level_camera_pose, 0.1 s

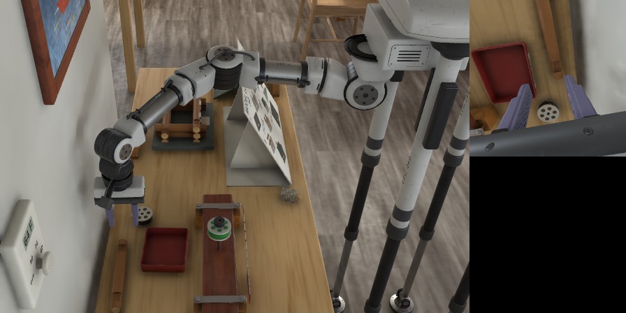R -239 962 946, 0 100 -1, -100 0 -8, 45. Base. Camera 1094, 2 63 78, 100 -3 0
R440740487500600499400500492045 B500500500

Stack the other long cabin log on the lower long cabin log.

R439745484
